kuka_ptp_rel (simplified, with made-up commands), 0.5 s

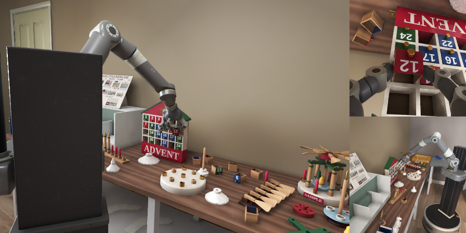R joints 25 40 -40 103 -93 -32 24, 481 -565 224, 41 -40 -82, 70 72 0, 37, tips 0 -32 176, 30 95 176, 0 28 178, -30 95 176. Torso joints 794. Base. Camera -724 -55 517, 91 -37 -16, -37 -93 5

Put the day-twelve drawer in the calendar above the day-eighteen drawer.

PTP_REL {A1 0.46, A2 1.41, A3 -0.09, A4 -2.33, A5 -0.89, A6 -0.91, A7 2.19}
GRIP(21.9)
